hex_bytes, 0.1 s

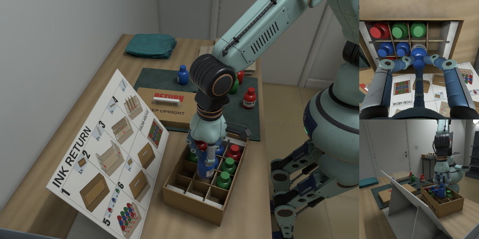R 66 584 467, 1 100 -3, -81 -1 -59, 21, tips 0 -19 146, 16 9 146, -16 9 146. Base. Camera 732, -1 69 72, 100 1 0

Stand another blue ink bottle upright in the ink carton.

7FF802882800800800F4C800800800800800800800800800800800800
